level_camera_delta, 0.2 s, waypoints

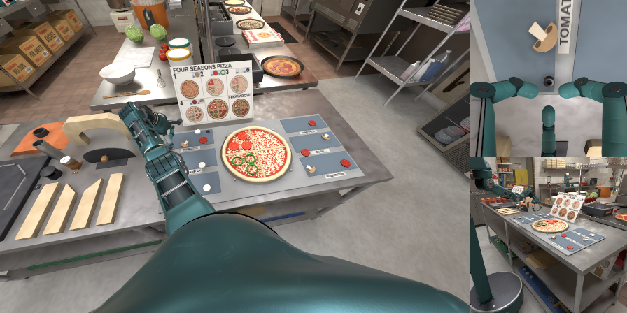R -331 593 500, 0 100 0, -34 0 -94, 32, tips 0 -24 137, 21 12 137, -21 12 137. Base. Head -10 55. Camera 650, 0 82 57, 100 0 0

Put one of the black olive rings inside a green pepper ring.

R500507500500500500499t500500500i500500500m500500500 B500500500 E500500
